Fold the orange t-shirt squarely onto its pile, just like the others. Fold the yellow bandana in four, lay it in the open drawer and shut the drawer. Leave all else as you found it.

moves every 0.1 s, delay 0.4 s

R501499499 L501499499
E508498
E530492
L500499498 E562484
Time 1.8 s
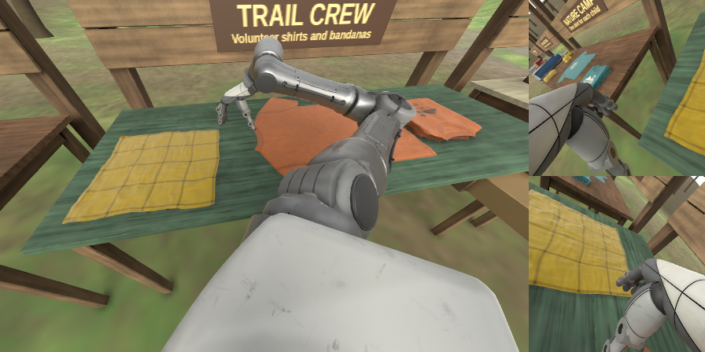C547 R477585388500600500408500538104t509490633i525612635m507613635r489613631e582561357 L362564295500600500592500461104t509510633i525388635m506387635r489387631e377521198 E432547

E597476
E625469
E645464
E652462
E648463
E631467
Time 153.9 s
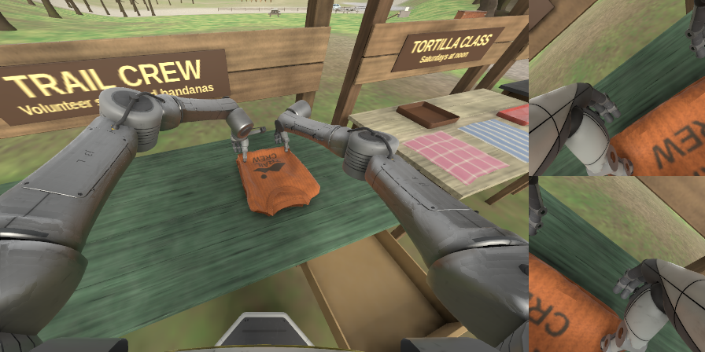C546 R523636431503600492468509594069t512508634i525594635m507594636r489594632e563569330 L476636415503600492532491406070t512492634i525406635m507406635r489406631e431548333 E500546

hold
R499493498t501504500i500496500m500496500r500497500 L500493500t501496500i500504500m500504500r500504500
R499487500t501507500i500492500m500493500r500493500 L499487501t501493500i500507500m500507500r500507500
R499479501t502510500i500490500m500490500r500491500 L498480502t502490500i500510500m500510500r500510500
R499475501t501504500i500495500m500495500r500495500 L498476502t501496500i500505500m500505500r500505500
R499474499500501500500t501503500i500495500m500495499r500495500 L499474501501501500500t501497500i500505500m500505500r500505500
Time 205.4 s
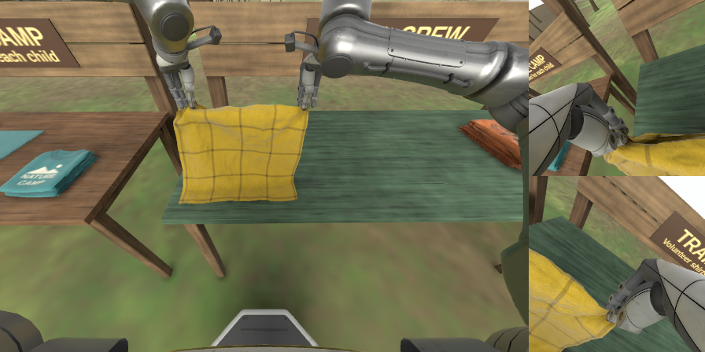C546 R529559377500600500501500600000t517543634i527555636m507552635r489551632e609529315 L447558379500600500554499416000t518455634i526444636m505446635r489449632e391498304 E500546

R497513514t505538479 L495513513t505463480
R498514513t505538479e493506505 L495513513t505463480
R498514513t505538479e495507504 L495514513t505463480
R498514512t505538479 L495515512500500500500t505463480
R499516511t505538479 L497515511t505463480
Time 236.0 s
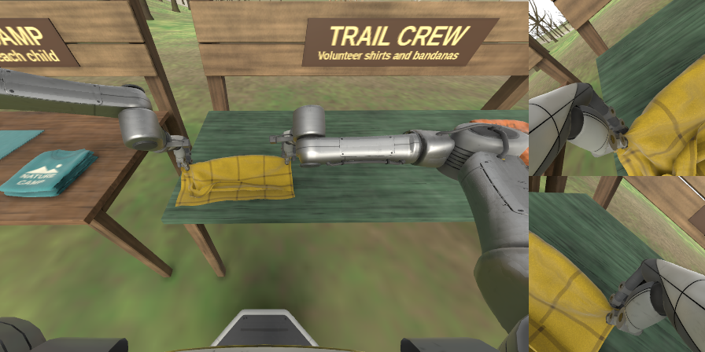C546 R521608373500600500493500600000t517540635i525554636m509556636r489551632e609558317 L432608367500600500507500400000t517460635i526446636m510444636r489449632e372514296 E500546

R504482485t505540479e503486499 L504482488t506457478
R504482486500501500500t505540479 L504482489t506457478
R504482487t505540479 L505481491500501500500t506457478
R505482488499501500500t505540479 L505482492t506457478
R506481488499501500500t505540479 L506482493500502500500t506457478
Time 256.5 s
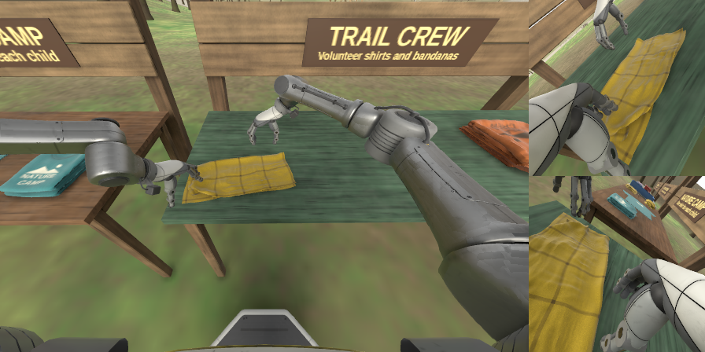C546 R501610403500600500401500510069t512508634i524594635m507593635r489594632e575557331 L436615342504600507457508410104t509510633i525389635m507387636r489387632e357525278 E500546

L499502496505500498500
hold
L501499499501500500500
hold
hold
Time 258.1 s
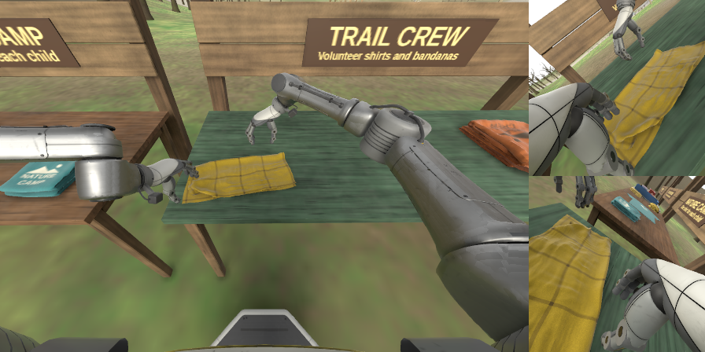C546 R499609403500600500400500505062t512513634i525590635m507591635r489591632e571557332 L439609342506598518472519406078t511495634i525401635m507401636r489401632e356526277 E500546

R491499496500496500500 L517497509497483500500t500501500i500501500m500501500
R491499496500496501500 L517497509497483500500t500497500i500503500m500502500
R491499496501496500500 L516498510497483500500t500502500m500500501
R491499496501496500500e483496501 L517498510497483500500m499500500
R491499495500496500500 L517497508497483500500t500501500m500499500
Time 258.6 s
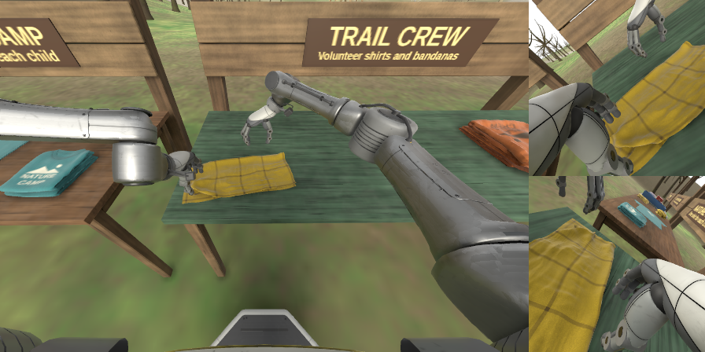C546 R494610403500600500400500497063t512512634i525590635m507591635r489591632e563557332 L447606347502599512505512401062t512487634i525408636m507409635r489409632e369527298 E500546

R492499495500496500500 L517497507497484500500e529500525
R491499494500496500500 L516498506497484500500
R492499495500496500500 L516499506497483500500
R493499495500496500500 L516499504498483499500m500501500
R492500495500496500500 L515499503498483499500
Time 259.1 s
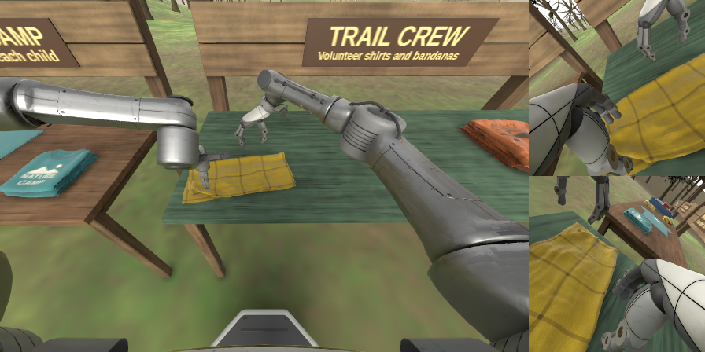C546 R489610401500600500401500489063t512512634i524590635m507591635r489591632e557556332 L455605352500600506535505407063t512489634i525409636m506409636r489409632e384528313 E500546

R493500495500497500500 L514499501498483500500
R493500495500497500500 L514500500499483500500
R494500495501497500500 L514502500500483500500e529502514
R494501494501496500500 L514503500500483500500e529495512
R494502494500496500500 L514504500500483500500e531493511
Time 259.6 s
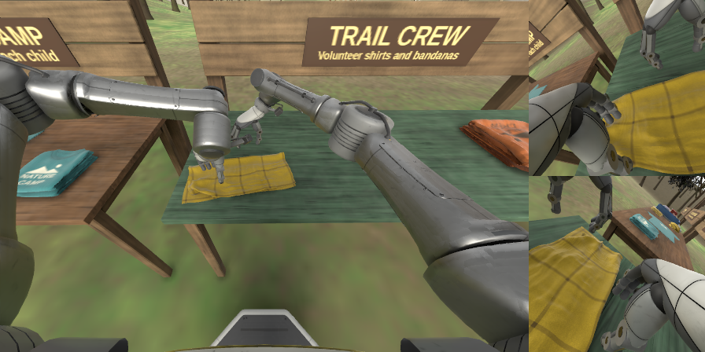C546 R484610400500600500402500482063t512512634i524590635m507591635r489591632e551555332 L462605354500600501562500422063t512489634i525409636m506409636r489409632e398530322 E500546

R494502494500497500500 L513505499500483500500e529494509
R494503494500497500500 L512506499500483500500e529495508
R495504493500497500500 L513507499500483501500e528495507
R495503493500497500500 L513507500500483500500e529497507
R495504493500496500500 L513508499500483500500e527499506
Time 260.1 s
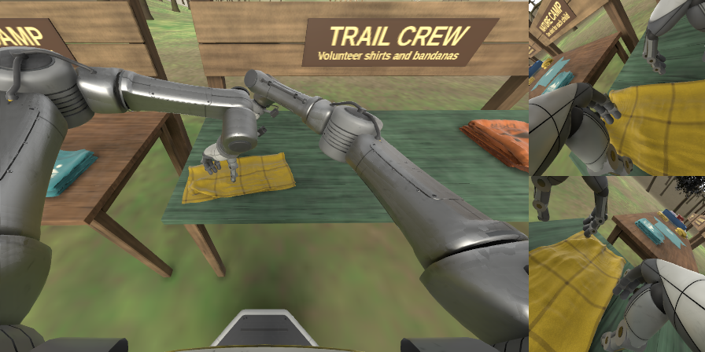C546 R480611398500600500403500476063t512512634i524590635m507591635r489591632e545556331 L469607355500600500583500445063t512489634i525410636m506410636r489409632e413528328 E500546

R495504493500496500500 L512509499500483500500e525500505
R501499496500500500500 L500499499500500500500e502503501
hold
hold
hold
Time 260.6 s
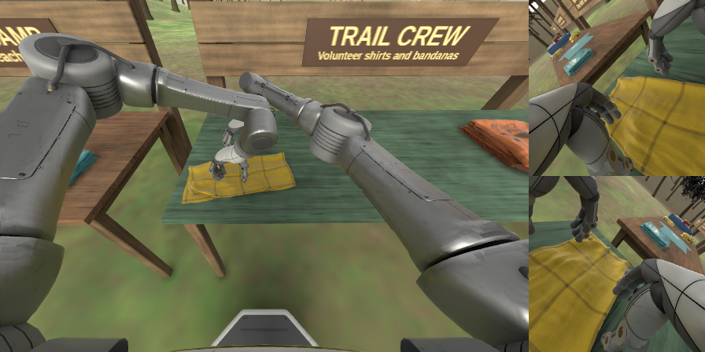C546 R476614397500600499405500470063t512512634i524590635m507591635r489591632e538556330 L475611355500600500596500473063t512489634i525410636m506410636r489409632e427526331 E500546

hold
hold
hold
R502498497 B500499502
R503498497500501500500 L501499498500501500500 B501497503
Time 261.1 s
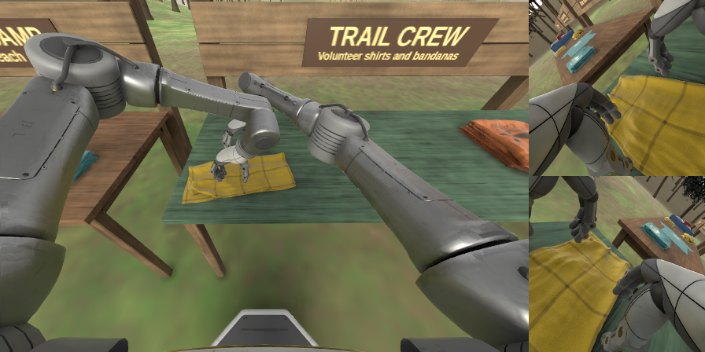C546 R477614397500600499404500471063t512512634i524590635m507591635r489591632e540556331 L475611355500600500596500471063t512489634i525410636m506410636r489409632e424526330 E500546

R504499496 L502499498 B502496505
R506499496500502500500 L503499499500501500500 B502495507
R507499497 L503499499500502500500 B502494508
R506498496501502500500 L503499498 B502493510
R507498496501502500500 L503499497501502500500 B503492511
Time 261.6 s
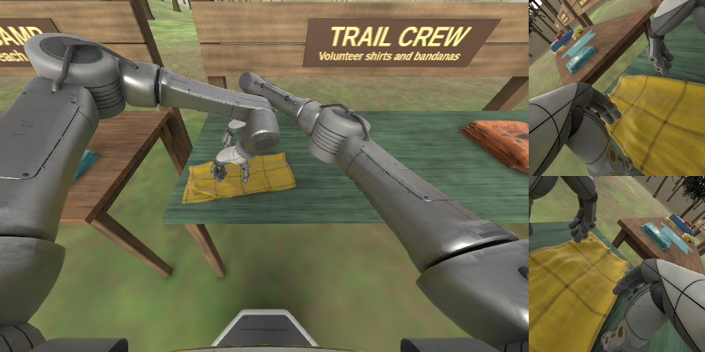C546 R477614397500600499404500471063t512512634i524590635m507591635r489591632e542556331 L475611354500600500595500470063t512489634i525410636m506410636r489409632e424526330 E500546

R508499496500503500500 L503499498500503500500 B503491513
R509499497500503501500 L503499498500503500500 B504489514
R509499496500503501500 L504499498500503500500 B504488515
R510498496500503500500 L505499497500503500500 B505488516
R510499495500503500500 L505499497500504500500 B505487518
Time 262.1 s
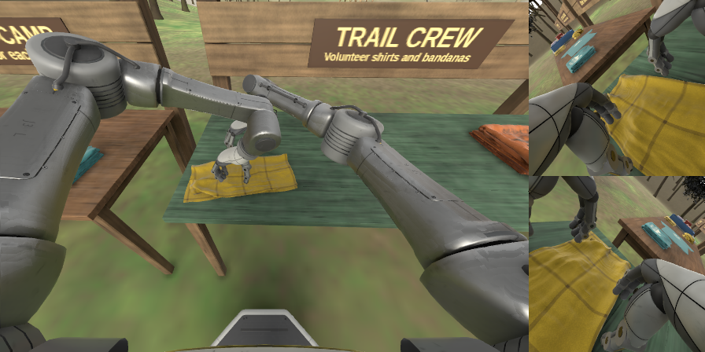C546 R480614396501600500403501474063t512512634i524590635m507591635r489591632e548558331 L476611354500600501594500467063t512489634i525410636m506410636r489409632e425526331 E500546

R509499495500504500500 L504499497500504500500 B505486519
R510499496500504500500 L504499497500504500500 B505486519
R511499496500504500500 L505499497500504500500 B506485520
R511499495500504500500 L505499497500504500500 B506485521
R511500495500504501500 L505499497500504500500 B506484522
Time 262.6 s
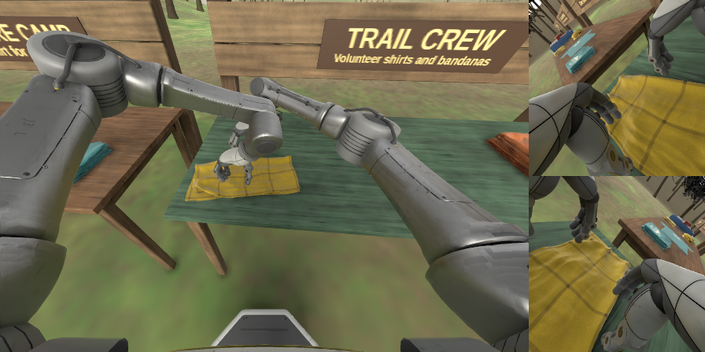C546 R485614394500600500402500481063t512512634i524590635m507591635r489591632e560559332 L478611353500600500592500460063t512489634i525410636m506410636r489409632e426526330 E500546

R511499495500505501500 L505499496501504500500 B506484522
R511498494500505500500e516500498 L504499496501504500500 B506483522
R512499494500504500500e514498499 L505499496500505500500 B506483522
R511499494500504500500 L505499496500505500500 B506483522
R511499494500505500500 L504499496500504500500 B506484523
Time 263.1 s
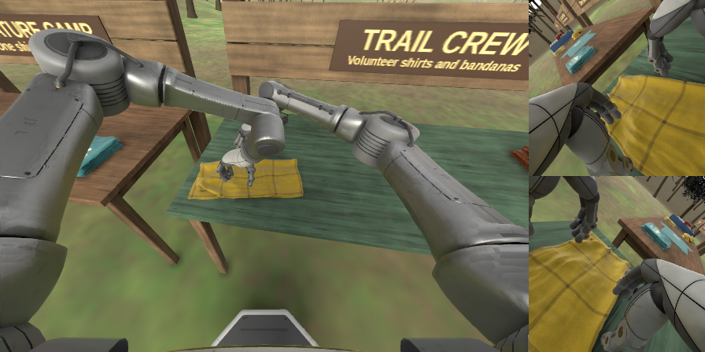C546 R489614393500600500401500488063t512512634i524590635m507591635r489591632e568560330 L480611352500600500589500454063t512489634i525410636m506410636r489409632e427525331 E500546

R510499494500504500500 L504500496500504500500 B506484523
R510499494500504500500 L504500496500504500500 B506484522
R510499494500504500500 L504499496500505500500 B506484521
R511499494500504500500 L504499496500504500500 B506485520
R510499494499504500500 L503499496500504500500 B506485520
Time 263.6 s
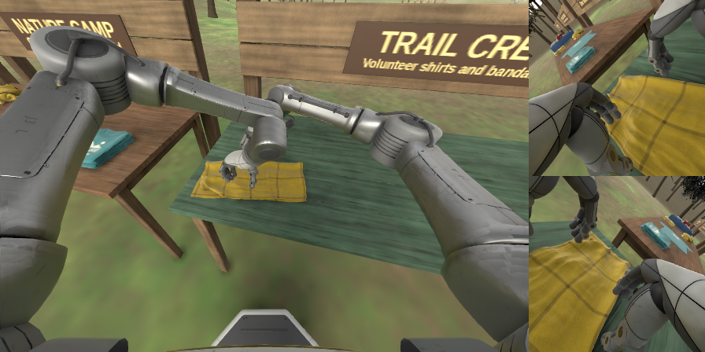C546 R495614390500600500400500496063t512512634i524590635m507591635r489591632e578560329 L482611351500600500585500447063t512489634i525410636m506410636r489409632e428524331 E500546

R508499494499504500500 L503499496500504500500 B505485520
R507499494500504500500 L503499496500504500500 B505486519
R507499494500503500500 L503499496500503500500 B505487517
R507499494500503500500 L502499497500503500500 B504488516
R506500495500503500500 L502500497500503500500 B504489515
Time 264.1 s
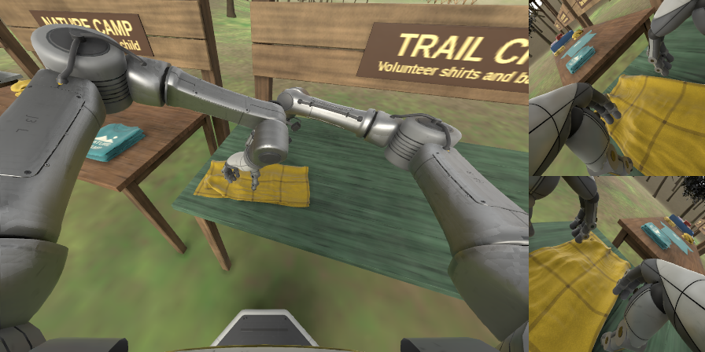C546 R500613388500600499400500504063t512512634i524590635m507591635r489591632e586560327 L485611349500600500581500441063t512489634i525410636m506410636r489409632e429524331 E500546

R506499495500503500500 L502499496500503500500 B504490514
R505498495500502500500 L502499497500502500500 B504491513
R504499496500502500500 L501499498500502500500 B503492511
R503499496500502500500 L501499497500502500500 B502493510
R503499497500502500500 B502494508
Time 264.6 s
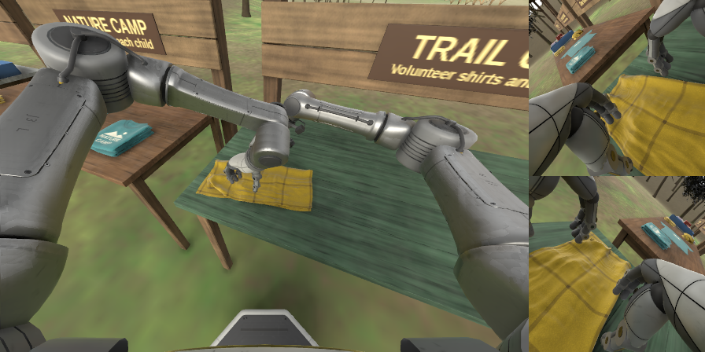C546 R504613385500600500401500510063t512512634i524590635m507591635r489591632e593559325 L486611347500600500576500436063t512489634i525410636m506410636r489409632e429523331 E500546

R502499496 L501499498500501500500 B502495506
R502499497500501500500 B501496505
L500500499500501500500
hold
hold
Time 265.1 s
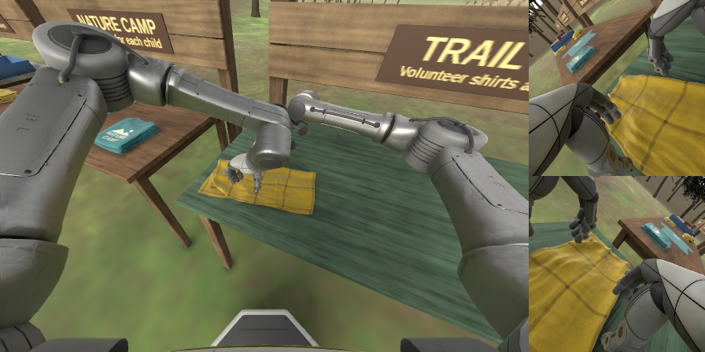C546 R506613384500600499401500513063t512512634i524590635m507591635r489591632e595559324 L487611347500600500575500434063t512489634i525410636m506410636r489409632e430523331 E500546

hold
hold
hold
hold
R499500498 L501500498500499500500
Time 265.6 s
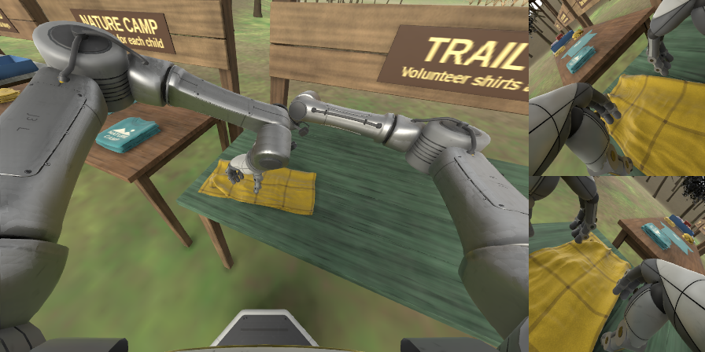C546 R507614383500600499401500514063t512512634i524590635m507591635r489591632e596559324 L487611347500600500574500433063t512489634i525410636m506410636r489409632e430523331 E500546

R498500498 L502502498500497500500
R497502498 L504505498500495500500
R496503498 L506506497500493500500
R496505498 L507508497500491500500
R496506498 L507509497500490500500
R496507498 L507510497500490500500
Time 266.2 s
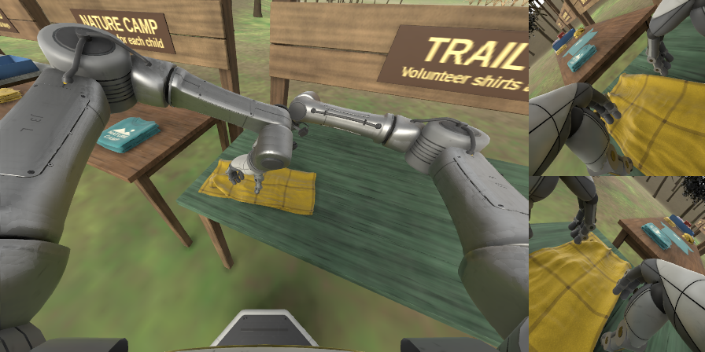C546 R506614383500600499401500514063t512512634i524590635m507591635r489591632e596560324 L488612346500600500577500436063t512489634i525410636m506410636r489409632e432524331 E500546

R496507498 L506510497500490500500
R497507498501500500500 L504510498501490500500e511507502
R498508498 L502510498501491500500e514499500
R499508498 L501510498500493500500e510499500
R499509499 L500510499500496500500e505506501
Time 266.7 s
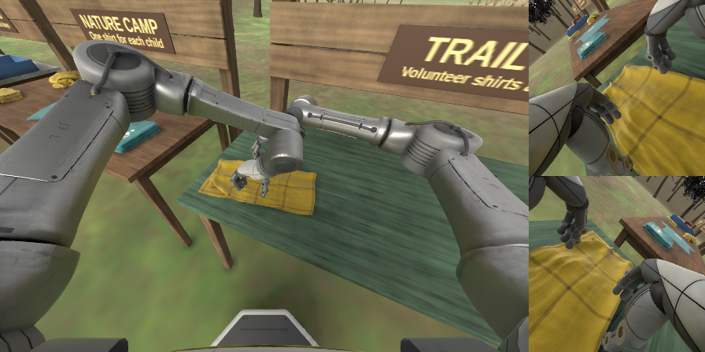C546 R504617383500600499401500514063t512512634i524590635m507591635r489591632e595561324 L492616345500600500586500448063t512489634i525410636m506410636r489409632e437529332 E500546

R499509500 L500511499
R499511499 L499511499
R499510498 L499510499
R499509498 L499509499
R500507499 L500507499
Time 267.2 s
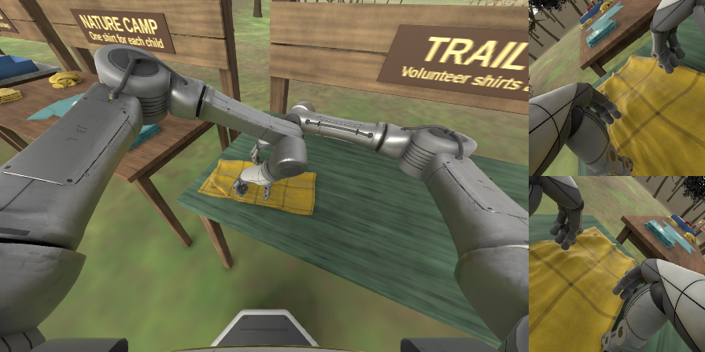C546 R503623383500600500401500514063t512512634i524590635m507591635r489591632e594565324 L493623345499600500591501459063t512489634i525410636m506410636r489409632e443532333 E500546

R500505499 L500504499
L500502499
Rt500499500
hold
hold
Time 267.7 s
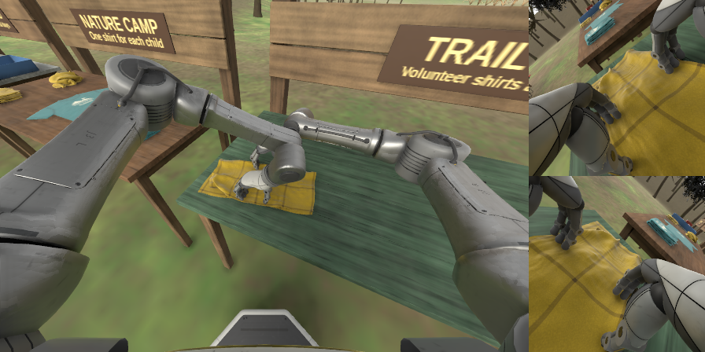C546 R503627383500600500401499514063t512512634i524590635m507591635r489591632e594567324 L493627345499600500591501459063t512489634i525410636m506409635r489409632e444535334 E500546

Rt501503500i500496500m500497500r500497500 Lt500497500i500503500m500503500r500503500
Rt501505500i500495500m500495500r500495500 Lt501496500i500505500m500505500r500505500
Ri500495500r500495500 Lt501495500r500505500
Rt501505500i500495500m500495500r500495500 Li500505500m500505500r500505500
Rt501504500i500495500m500495500r500495500 Lt501496500i500505500m500505500r500505500
Rt501504500i500495500m500495500r500495500 Lt501496500i500505500r500505500
Rt501504500i500495500m500495500r500495500 Lt501496500i500505500m500504500r500505500
Rt501504500i500495500m500495500r500495500 Lt501495500i500505500m500504500r500505500
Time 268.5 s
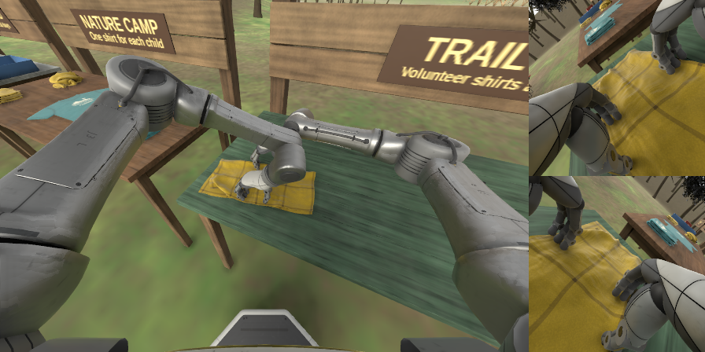C546 R503627383499600500401499514056t513514634i524586635m507587635r489586632e594567324 L493627345499600500591501459057t513486634i525413636m506413635r489414632e444535334 E500546

Rt501504500i500495500m500495500r500495500 Li500505500m500504500r500506500
Rt501504500i500495500m500495500r500495500 Lt501495500i500506500m500504500r500506500
Rt501505500i500495500m500495500r500494500 Lt501495500i500506500m500504500r500506500
Ri500495500m500495500r500494500 Lt501495500i500506499m500504500r500506500
Rt501505500i500495500m500495500r500494500 Lt501495500i500506499m500504500r500506500
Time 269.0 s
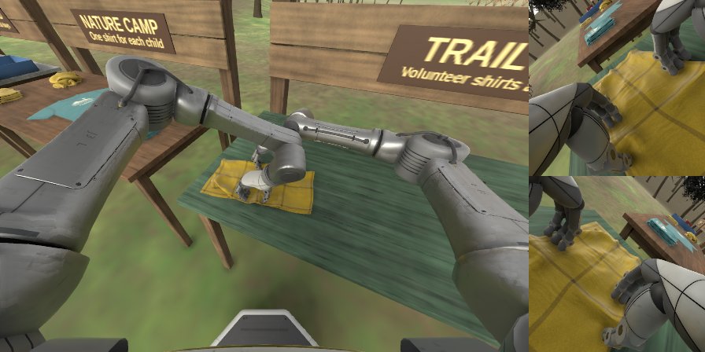C546 R503627383499600500401499514046t513518634i525580635m507580635r489579632e594567324 L493627345499600500591501459049t513483634i525418636m506419635r489421632e444535334 E500546

Rt501505500i500495500m500495500r500494500 Lt501495500i500506500m500504500r500506500
Rt501505500i500495500m500495500r500494500 Lt501495500m500504500r500506500
Rt501505500i500495500m500495500r500494500 Lt501495500i500504500m500504500r500506500
Rt501505500i500495500m500495500r500494500 Lt501495500i500506500m500504500r500506500
Rt501505500i500495500m500495500r500494500 Lt501494500m500504500r500506500
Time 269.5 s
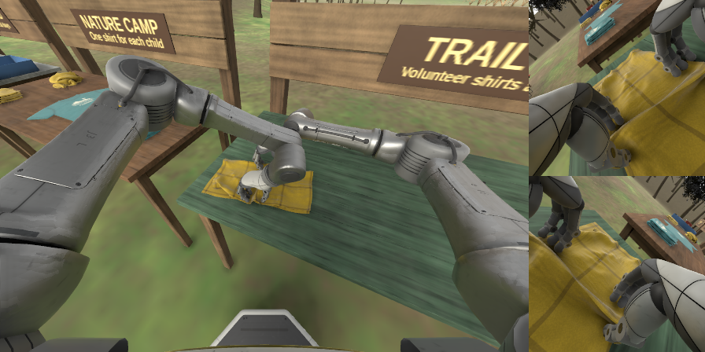C546 R503627383499600500401499514032t514524634i525573635m507572635r489569632e593567324 L493627345500600500591500459037t514478634i525426635m506425635r489432632e444535334 E500546

Rt501505500i500495500m500495500r500494500 Lt501494500i499506500m500504500r500506500
Rt501505500i500494500m499494500r500494500 Lt501494500i499506500m500504501r500506500
Rt501505500i500494500m499494500r500494500 Lt501494500i499507500m500504501r500506499
Rt501505500i500494500m500494500r500495499 Lt501494500i500507499m500505500
Rt501506500i500494500m500494500 Lt501494500i500508499m500506500
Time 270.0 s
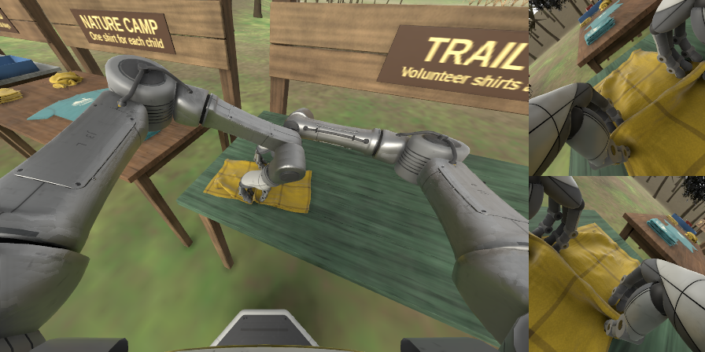C546 R503627383499600500401499514019t515530634i525566636m507565636r489559632e593567324 L493627346500600500591500459024t515472634i526431636m506432635r489441632e444535334 E500546

Rt501506500i500494500m500494500 Lt501494500i500508499m500506500r500501500
Rt501507500i500493499m500493499 Lt501493500m500506500
Rt501505499i499497499m500497499 Lt501493499i499506499m500506499
Rt502520494i497489496m499493497 Lt501494499i499506499m500501499
Rt504535485i495483492m498488494 Lt501497499i499506499
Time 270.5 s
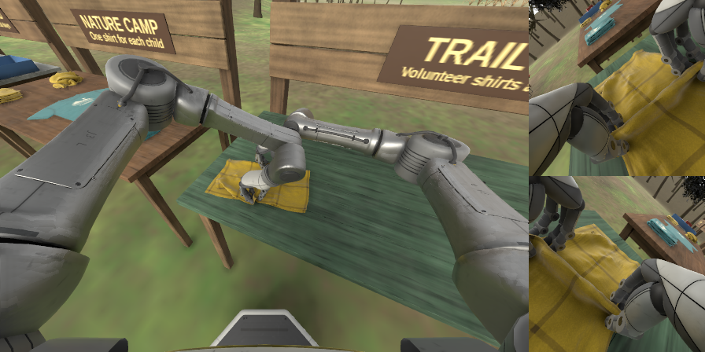C546 R503627383499600500401499514006t516535635i525557636m507558636r489552631e594567324 L493627346500600501591501459010t516465635i526440636m507438636r489448631e444534334 E500546

Rt506544478i494478488m498485492 Lt502483495i498508497m500505498
Rt506543478 Lt504469487i496515493m499509496
Rt506542479i493478489 Lt506458479i494521489m499512494
Rt506542479m496486493 Lt505460479m499512494
Rt506542479 Lt505461479
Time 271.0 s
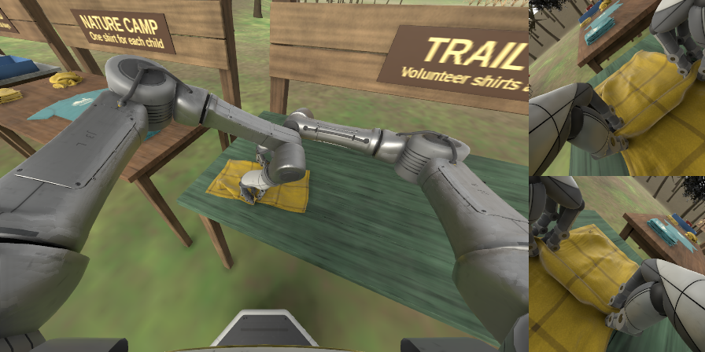C546 R503627383500600500401500514001t516537635i525553635m506556636r489551631e593567324 L493627346500600500591500459003t516462635i526445636m507442635r489448631e444535334 E500546

Rt506543478i493478488 Lt505461479
Rt506543478m500485492 Lt505461480m499513494
Rt506543478 Lt505461480
Rt506543479 Lt505460480
Rt506542479 Lt505460480
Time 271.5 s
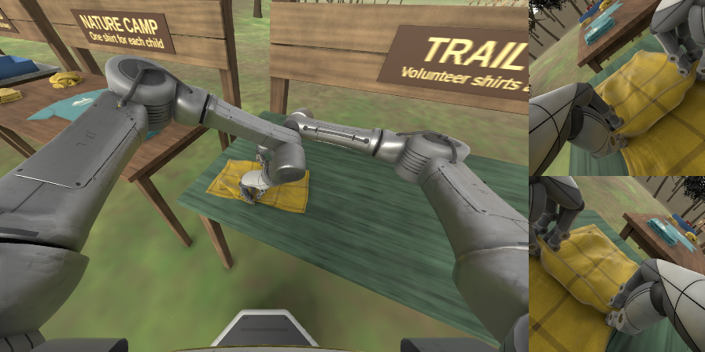C546 R503627383500600500401500514000t516538635i525553635m504555636r489551631e593567324 L493627346500600501591501459000t517459634i526444636m507442635r489448631e444535334 E500546

Rt506542479 Lt505460479
Rt506542479 Lt505460479i493523489
Rt506542479 Lt505460479
Rt506542479 Lt505460479
Rt506542479 Lt505460479
Rt506542479 Lt505460479
Rt506542479 Lt505460479
Rt506542479 Lt505460479
Rt506542479 Lt505460479
Rt506542479 Lt505460479
Rt506542479 Lt505460479
Rt506542479 Lt505460479
Rt506542479 Lt505460479
Rt506542479 Lt505460479
Rt506542479 Lt505460479
Rt506542479 Lt505460479
Rt506542479 Lt505460479
Rt506542479 Lt505460479
Rt506542479 Lt505460479
Rt506542479 Lt505460479
Rt506542479 Lt505460479
Rt506542479 Lt505460479
Rt506542479 Lt505460479
Rt506542479 Lt505460479
Rt506542479 Lt505460479
R500502499t506542479 L499502499t505460479
R500500499t506542479 L499500499t505460479
R500497499t506542479 L499496499t505460479
R500493499t506542479 L500493498t505460479
R500488499t506542479 L500489498t505460479
R500485499t506542479 L499486498t505460479
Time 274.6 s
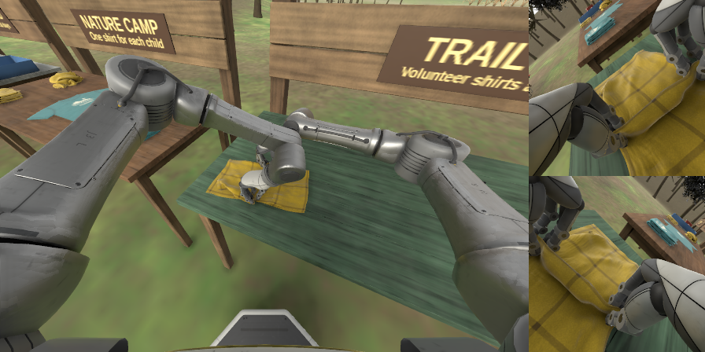C546 R503627383500600500401500514000t516538635i526553635m509555636r489552631e593567324 L493627346500600500591501459000t517459635i527444636m508443635r489448631e443534334 E500546

R499484499t506542479 L499485498t505460479
R499485499t506542479 L499485499t505460479
R500486499t506542479 L499485499t505460479
R500486499t506542479e497490503 L499485499t505460479
R499485499t506542479 L500486498t505460479
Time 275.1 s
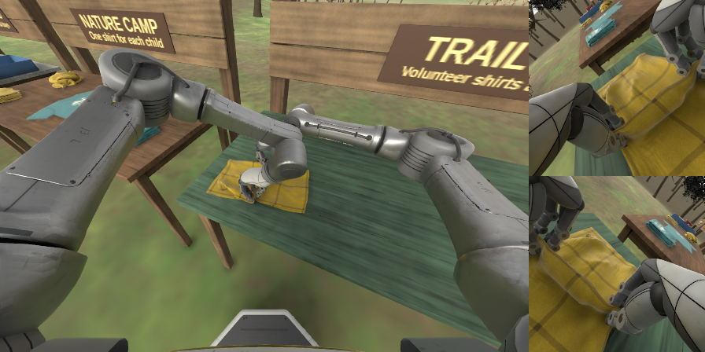C546 R503622383500600500401500514000t516538635i526553635m509555636r489552631e594564324 L493622345500600500591500459000t517459634i527444636m508443636r489448631e442531333 E500546

R499484499t506542479 L500486499t505460479
R500486499t506542479 L500486499t505460479
R500487500t506542479 L499487499t505460479
R499490499t506542479 L499490499t505460479
R499492499t506542479 L499493499t505460479
